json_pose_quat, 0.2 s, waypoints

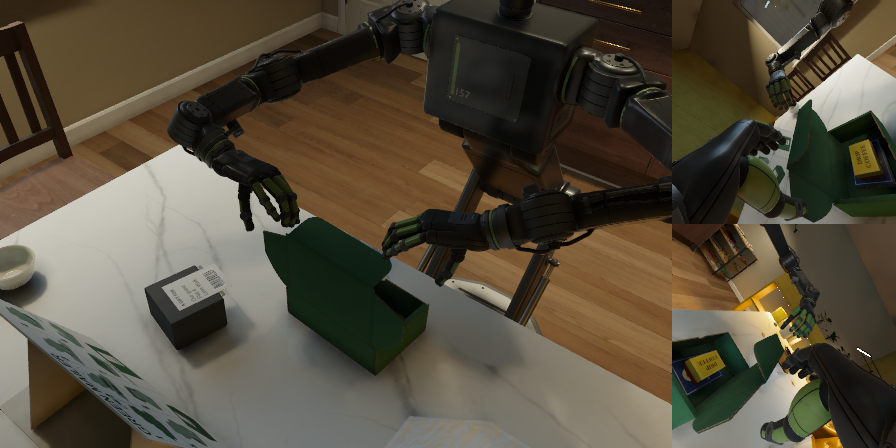R 593 -135 994, 22 48 -85, -30 86 41, 78, tips 15 1 124, 21 93 126, 4 93 126, -12 94 122, -27 91 108. L 539 131 1011, 26 -34 -90, -23 89 -40, 78, tips 15 0 124, 21 -93 125, 4 -94 125, -12 -94 122, -28 -95 107. Base. Camera 1212 499 1713, -61 -48 -64, -62 78 1
{"right": {"position": [0.593, -0.135, 0.994], "rotation": [0.144, -0.121, 0.954, 0.232], "gripper": 0.078, "thumb": [0.015, 0.001, 0.124], "index": [0.021, 0.093, 0.126], "middle": [0.004, 0.093, 0.126], "ring": [-0.012, 0.094, 0.122], "little": [-0.027, 0.091, 0.108]}, "left": {"position": [0.539, 0.131, 1.011], "rotation": [0.105, -0.141, 0.965, -0.193], "gripper": 0.078, "thumb": [0.015, 0.000, 0.124], "index": [0.021, -0.093, 0.125], "middle": [0.004, -0.094, 0.125], "ring": [-0.012, -0.094, 0.122], "little": [-0.028, -0.095, 0.107]}, "base": [0.000, 0.000, 0.000]}

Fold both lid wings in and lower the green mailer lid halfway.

{"right": {"position": [0.593, -0.136, 0.994], "rotation": [0.143, -0.114, 0.956, 0.230], "thumb": [0.015, 0.000, 0.124], "index": [0.021, 0.094, 0.126], "little": [-0.028, 0.095, 0.107]}, "left": {"position": [0.552, 0.132, 1.010], "rotation": [0.117, -0.060, 0.968, -0.213], "thumb": [0.015, -0.001, 0.124], "middle": [0.004, -0.093, 0.125]}}
